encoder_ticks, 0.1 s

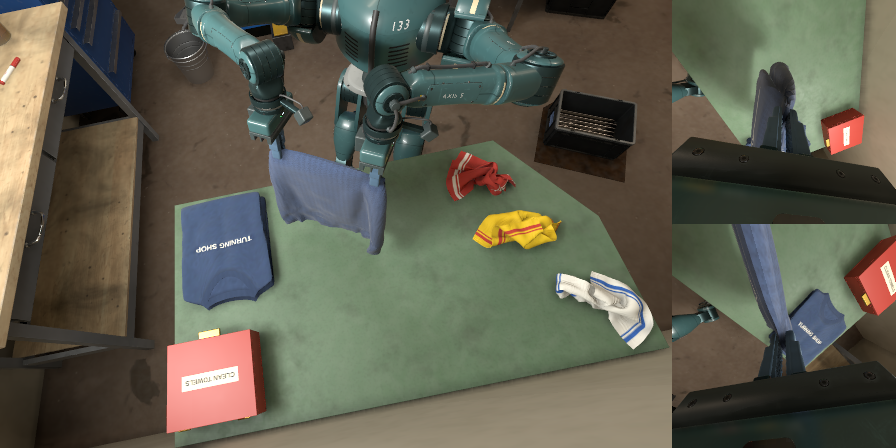R joints 118 24 -93 80 -76 96 -33, 518 -101 1209, 21 0 -98, 98 -1 21, 7. L joints 117 27 -92 81 103 -98 -36, 520 126 1209, 21 1 -98, 98 0 21, 7. Torso joints 426. Base. Camera 876 219 1843, -34 -20 -92, -34 94 -8
3393,2325,993,2963,1180,3144,1670,7,3384,2359,1005,2972,3214,933,1644,7,426,0,0,2048

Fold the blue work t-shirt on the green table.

3392,2324,992,2960,1180,3144,1668,6,3383,2357,1004,2968,3213,934,1642,7,426,-9,8,2024
